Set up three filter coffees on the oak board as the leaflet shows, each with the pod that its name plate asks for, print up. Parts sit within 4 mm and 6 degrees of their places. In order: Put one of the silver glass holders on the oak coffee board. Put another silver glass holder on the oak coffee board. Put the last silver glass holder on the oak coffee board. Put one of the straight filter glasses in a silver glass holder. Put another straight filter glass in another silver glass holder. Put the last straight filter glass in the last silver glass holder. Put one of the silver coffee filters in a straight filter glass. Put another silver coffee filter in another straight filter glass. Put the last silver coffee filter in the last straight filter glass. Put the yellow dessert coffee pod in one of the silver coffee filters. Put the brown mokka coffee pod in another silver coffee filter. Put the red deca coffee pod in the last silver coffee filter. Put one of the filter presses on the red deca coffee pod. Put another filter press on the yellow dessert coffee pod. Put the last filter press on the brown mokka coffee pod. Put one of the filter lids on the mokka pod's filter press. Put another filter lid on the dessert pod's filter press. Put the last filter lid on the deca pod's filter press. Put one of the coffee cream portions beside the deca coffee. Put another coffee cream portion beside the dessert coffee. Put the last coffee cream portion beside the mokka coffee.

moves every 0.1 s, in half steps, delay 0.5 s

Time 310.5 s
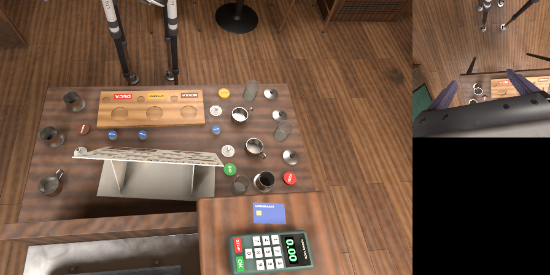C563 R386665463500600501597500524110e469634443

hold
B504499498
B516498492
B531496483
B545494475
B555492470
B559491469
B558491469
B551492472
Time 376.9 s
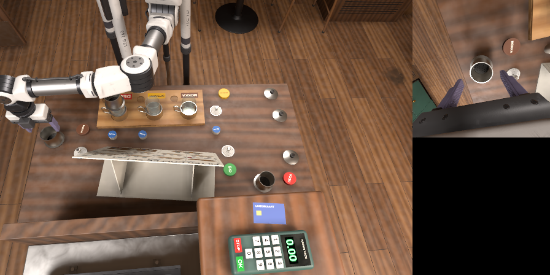C563 R369723363500600500600500508082e457662382

R500544500
R500538500500500500486
R500528500e498510499
R500516500e500502500
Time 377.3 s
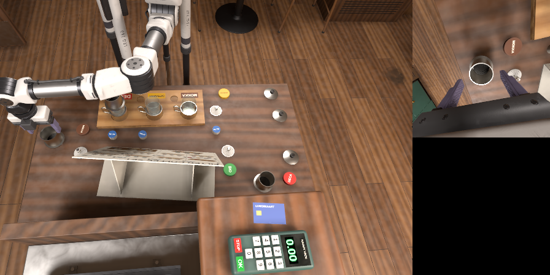C563 R370726363501600500600499508082e458664382

Re500500500
hold
R500500500500500500487
hold
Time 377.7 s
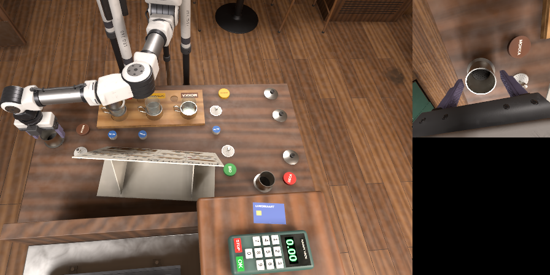C563 R370735362501600500600499508082e458669381

hold
hold
hold
hold
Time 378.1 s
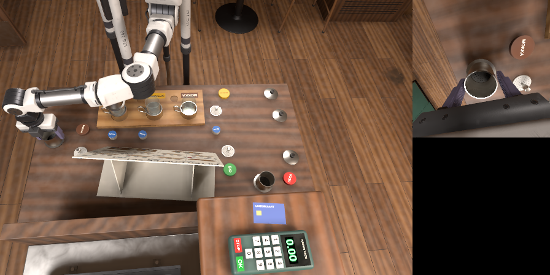C563 R370737363501600500600499508061e457670381

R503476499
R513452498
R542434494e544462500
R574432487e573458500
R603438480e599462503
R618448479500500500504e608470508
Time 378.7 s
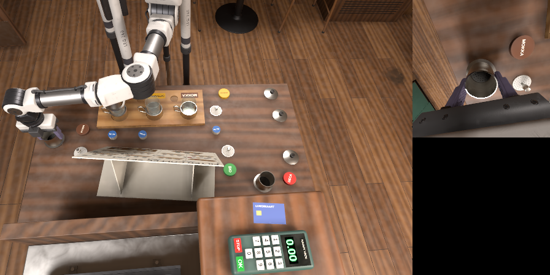C563 R370737363501600500600499508060e457670381

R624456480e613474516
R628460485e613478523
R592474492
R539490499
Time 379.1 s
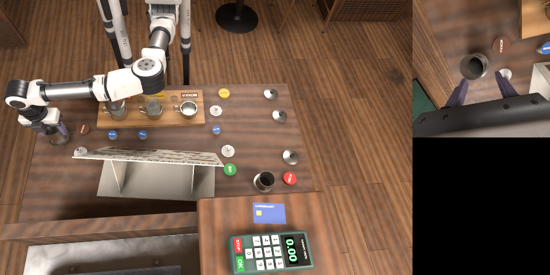C563 R380723361500600500600500508061e466663381

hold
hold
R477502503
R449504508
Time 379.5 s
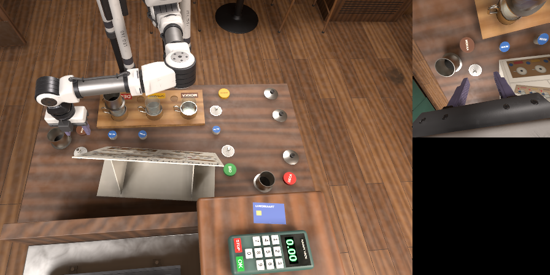C563 R407714357499600499600501508055e493657386

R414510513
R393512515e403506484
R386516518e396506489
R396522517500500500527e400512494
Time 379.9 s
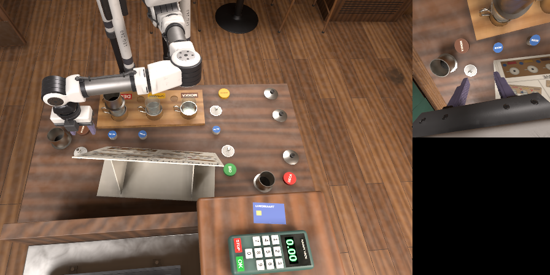C563 R406714357500600500600500508055e492657385

R428532510e435518498
R463536504
R488524500
hold
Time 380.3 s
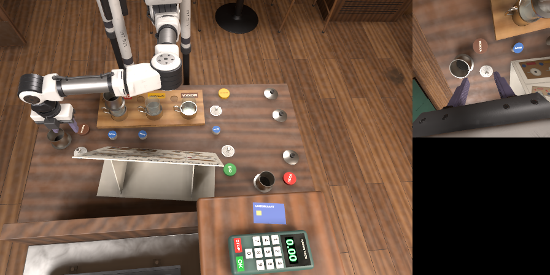C563 R389716360500600500600500508055e479658383

R500500500
hold
hold
hold
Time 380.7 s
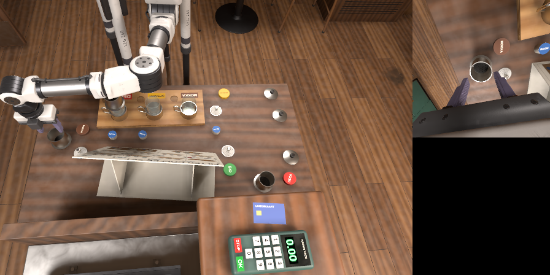C563 R376723362501600500600499508070e464662382

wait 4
R500510500
R501524498
R501536498
R501544498
R500546500
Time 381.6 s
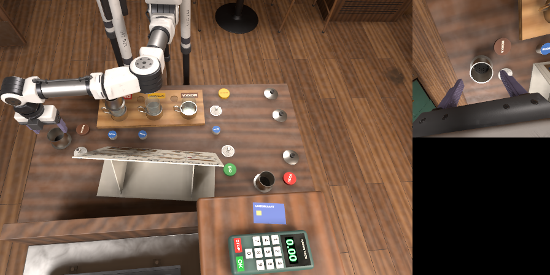C563 R376723362500600500600500508082e464662382

R500542500500500500486e501518498
R500532500e498510499
R500522500e500504500
R500510500e500502500
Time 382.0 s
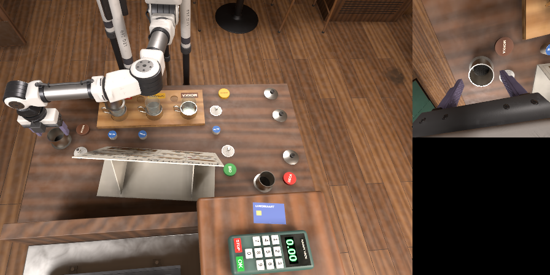C563 R376728362500600500600500508082e464664381

hold
hold
R500500500500500500487
hold
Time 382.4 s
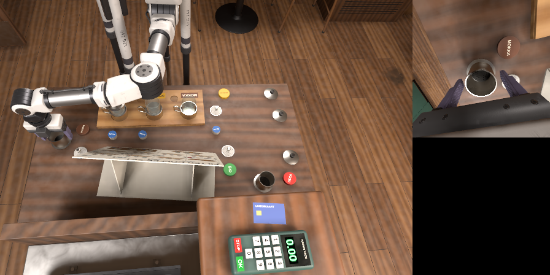C563 R376736362500600500600500508082e464668381

hold
hold
hold
hold
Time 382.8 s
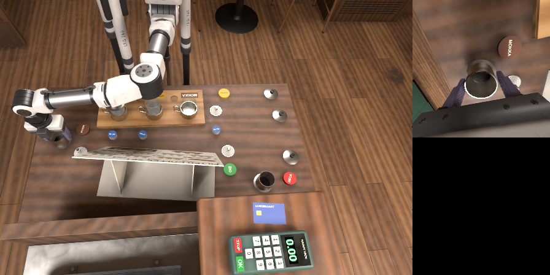C563 R376737362500600500600500508061e464669381

R501478498
R505452498
R523428497
R542418494e541456505
R569422488e567454508
R589432486e584464511
R606444484e595472515
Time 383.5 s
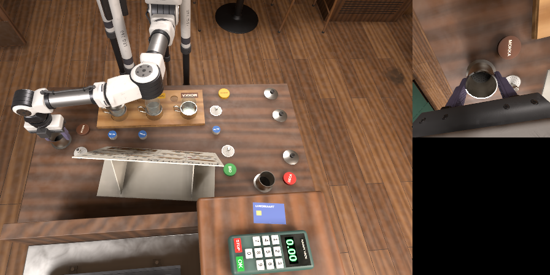C563 R376736362500600500600500508059e464668381

R613452483e598474521
R617460488e602478528
R619464496e603484533
R620466511e605486541
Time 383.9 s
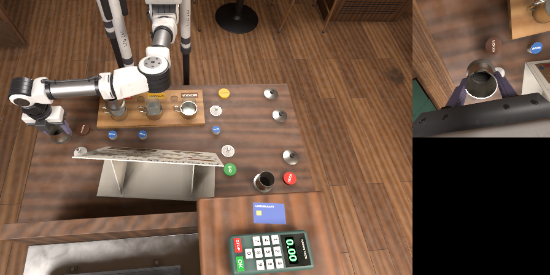C563 R387718360500600500600500508059e477658382

R616470527e603488549
R610474546e599488556
R601476562e595490563
R592478577e591494567
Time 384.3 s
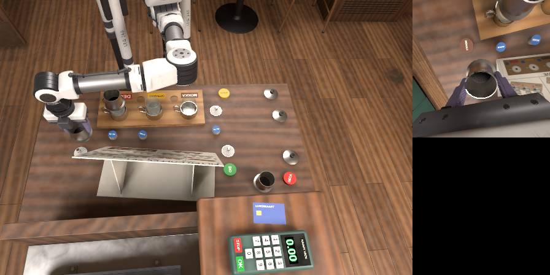C563 R408709357500600500600500508059e493655386

R584482587501500498500e586498572
R579488595e580498578
R576498598e577506583
R567512589e567516577
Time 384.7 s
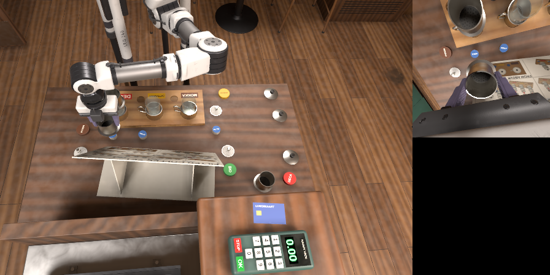C563 R432703362500600500600500508059e515652396

R556526571e555524566
R533538544
R514540520
R503528506
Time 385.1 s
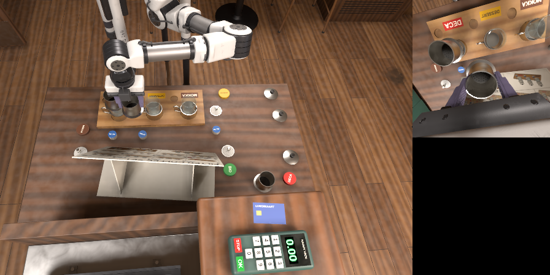C563 R450699380500600499600500508059e534651412

hold
hold
hold
R499514497
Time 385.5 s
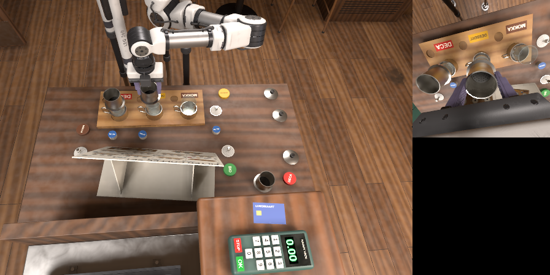C563 R461703395500600500600500508059e545655425

R499526497
R498530499
R498522499
R500512500
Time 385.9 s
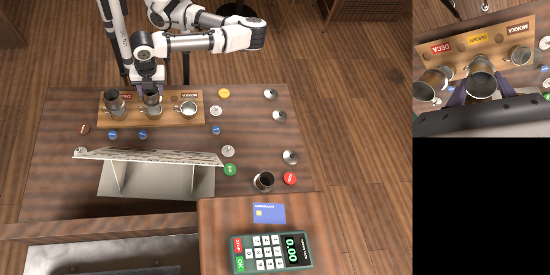C563 R462707396500600500600500508059e546657426

hold
hold
hold
R500500500500500500513
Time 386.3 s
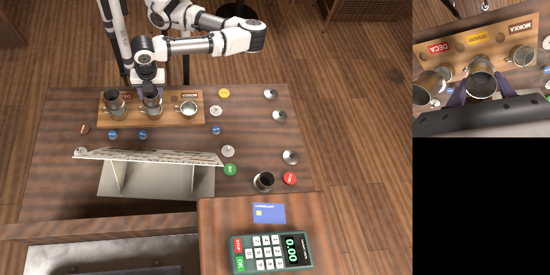C563 R461711395500600500600500508059e546659425

hold
hold
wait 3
R500488500
R499466502
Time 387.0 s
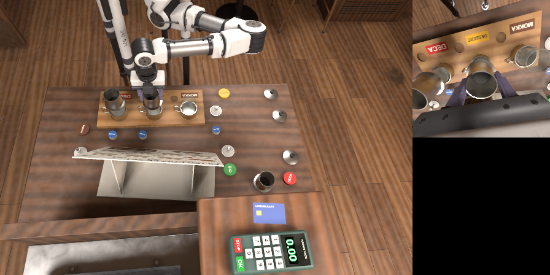C563 R461713395500600500600500508059e546660425

R503448499
R508440493
R530448480
R555464464e517494535
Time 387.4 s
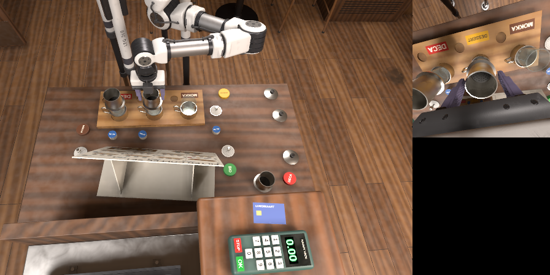C563 R461713395500600500600500508072e546660425

R580484449e524486555
R595498439e523488557
R602508434499500497510e521506544
R604514430e519520531
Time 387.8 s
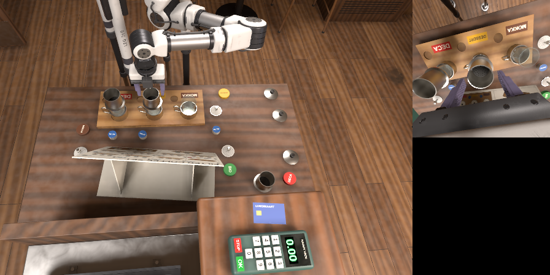C563 R462703395500600500600500508072e546656426

R604518430e515524522
R604520430e511526513
R604522430e508524507
R604522430e504520500
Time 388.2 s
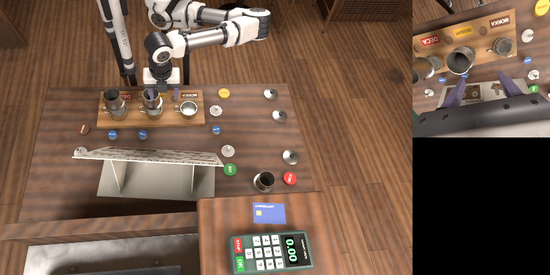C563 R477699385500600500600500508072e550655436

R604522430e500518491
R603522432e497516485
R603520432e494516478
R602520429e489510471
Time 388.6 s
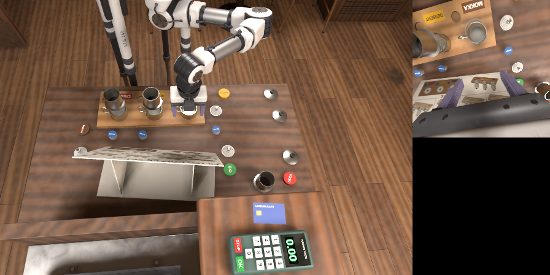C563 R501703369500600500600500508082e554661440

R602522429498500499500e485510462
R602522429e480510454
R602524429e474510448
R602524429498500499500e465510432
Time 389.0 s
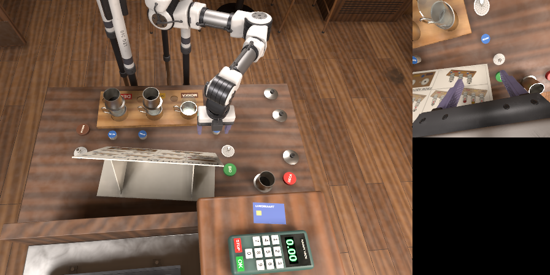C563 R523707355500600501600500508082e553664437

R596526432e456510427
R586530438e447510419
R570532450
R544536467
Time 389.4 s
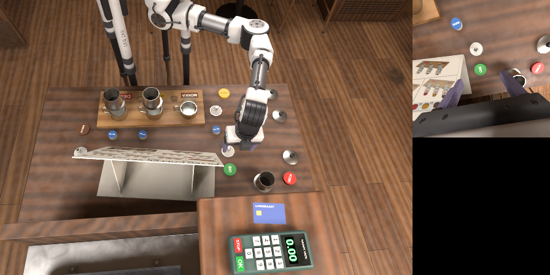C563 R542711342500600501600500508082e551665431

R522534482
R508520491
hold
hold
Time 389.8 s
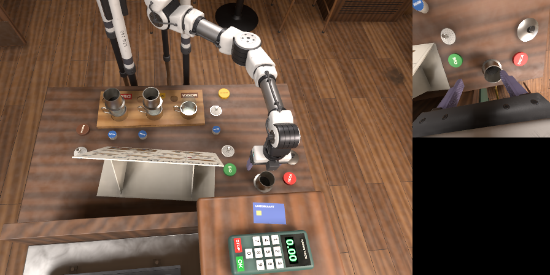C563 R563716329499600501600501508082e542668416

hold
R500512500
R500524500
R500538500
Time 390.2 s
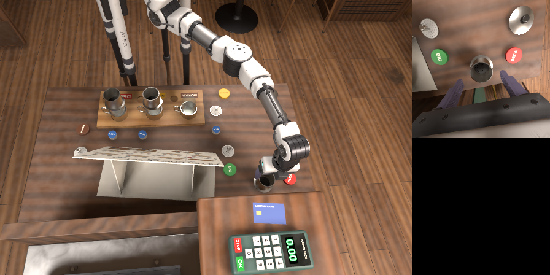C563 R569722325500600500600500508082e536670408

R501544498
R503546499
R500542500500500500486
R500532500
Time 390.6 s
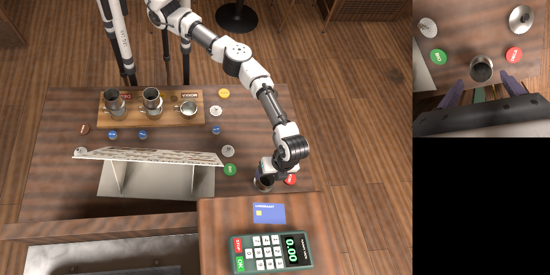C563 R569724325501600500600499508082e536672409

R500522500
R500512500
hold
hold
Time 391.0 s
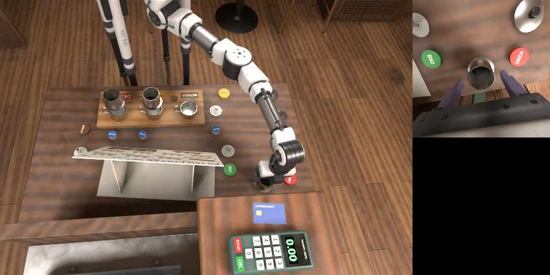C563 R569732325500600500600500508082e536675409

R500498500500500500487
hold
R500500500
hold
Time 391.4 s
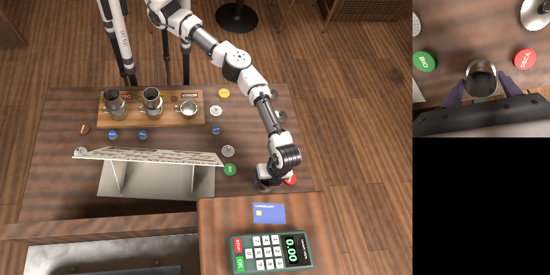C563 R569737325500600500600500508068e536678409

hold
hold
R497482505
R489462512
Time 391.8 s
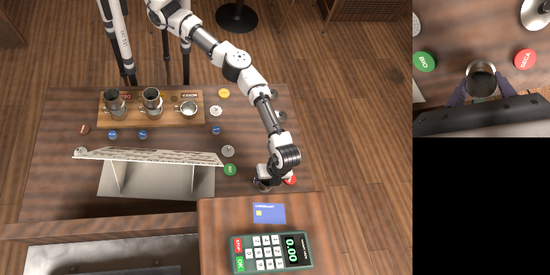C563 R569737325500600500600500508060e536678409

R471452532
R447456553e559472579
R431460573
R418460584
R413460589e544486589
R410462589e534482579
R412466590e526482572
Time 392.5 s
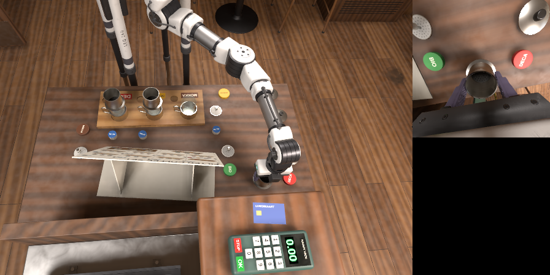C563 R566731327501600500600499508059e541676415

R410468589e520488562
R410466589e516488557
R410464589e511484550
R410466589e507480545
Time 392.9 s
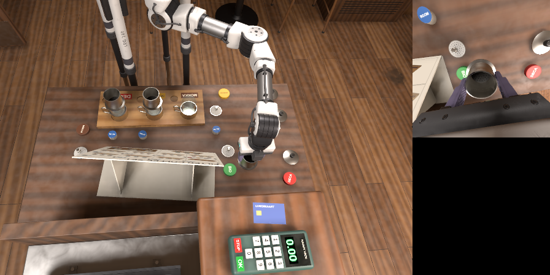C563 R550723344501600499600499508060e553672434

R410466589502500501500
R410468589
R411470588e502480529
R415476585e499476522
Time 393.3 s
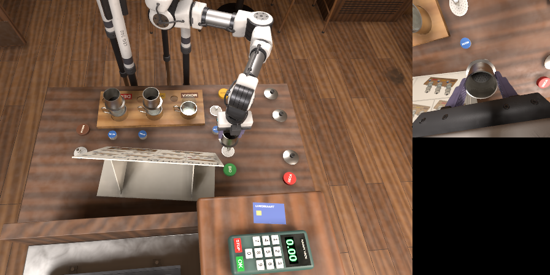C563 R529714365501600499600499508060e558667451

R421482579e498480515
R443500555e499494506
R468516532e501506503
R486518513e500506500
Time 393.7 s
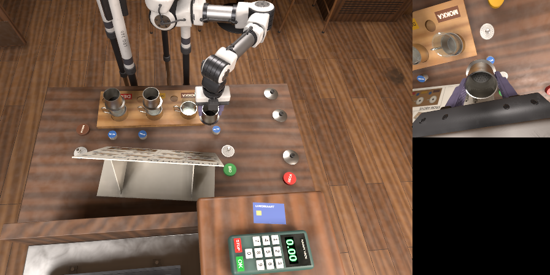C563 R513708381501600499600499508060e559665457

hold
hold
hold
R500512500
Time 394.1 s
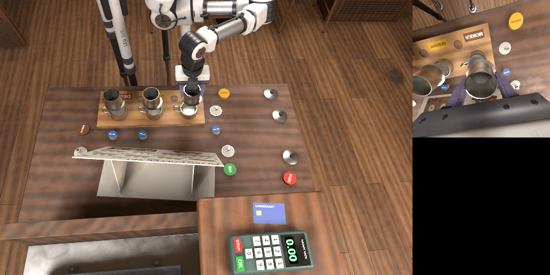C563 R497705397501600499600499508059e559661461

R500526500
R499530502
R500524500
R500514500
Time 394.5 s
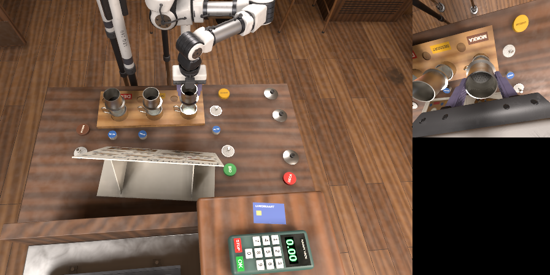C563 R496707398500600500600500508060e559662461

hold
hold
R500500500500500500512
hold
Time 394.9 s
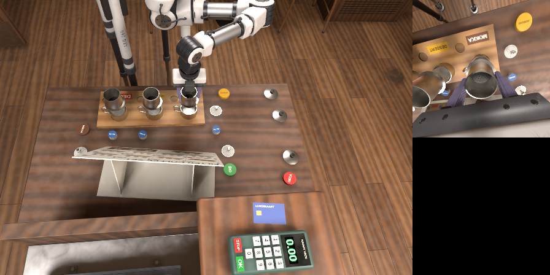C563 R496712398500600500600500508060e559665462

hold
hold
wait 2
R500496500
R500476500
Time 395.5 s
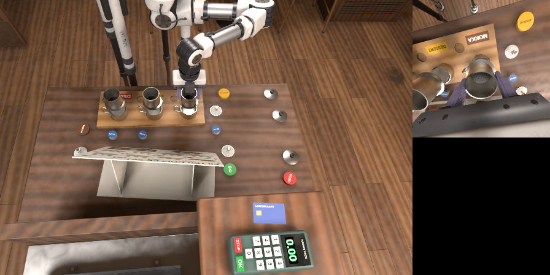C563 R496713398500600500600500508060e559665462

R500454500
R504440505
R515442513e492452530
R541460530e493454569
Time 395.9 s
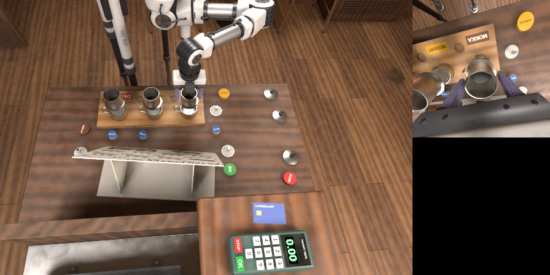C563 R496713398500600500600500508072e559665462

R566484546e496488597
R584508559e493504627
R595526568e483518635
R596540570503500499500e481538627
